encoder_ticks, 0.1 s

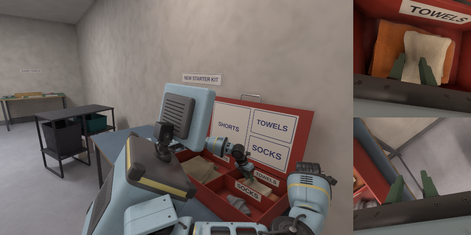R joints 130 32 -86 71 82 -86 -142, 687 -235 1014, 34 0 -94, 1 -100 1, 36. L joints 124 27 -98 71 83 -63 -119, 711 160 905, 41 -13 -90, 19 -96 22, 30. Torso joints 366. Base. Camera -3 -650 1561, 27 93 -26, 96 -27 1
3524,2412,1066,2856,2982,1074,438,36,3458,2353,935,2852,2990,1334,694,30,366,0,0,2048

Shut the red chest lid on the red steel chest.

3524,2412,1066,2856,2982,1074,438,36,3467,2358,937,2856,2993,1320,692,32,366,0,0,2048
